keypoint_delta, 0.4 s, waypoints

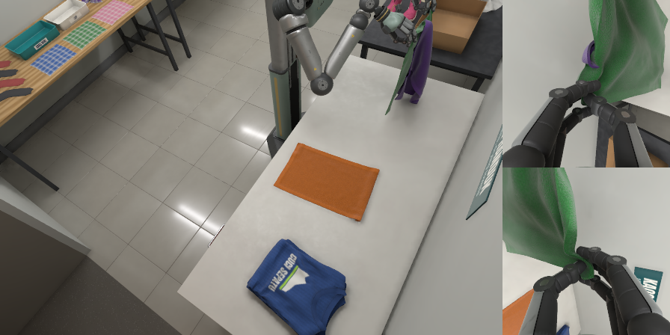R 530 950 1156, 73 56 -38, 46 -82 -33, 0, tips 0 -9 143, 23 -5 144, 0 9 149, -23 -7 141. L 657 957 1353, 48 61 -63, -50 78 37, 0, tips 0 5 143, 23 11 141, 0 -12 149, -23 7 141. Base. Camera 2266, -12 84 53, 99 14 0

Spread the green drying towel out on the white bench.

R500500500501496499497503502t500518489i500493496m500481492r500499500 L500500500t500483490i500501500m500522491r500500500 B497495500
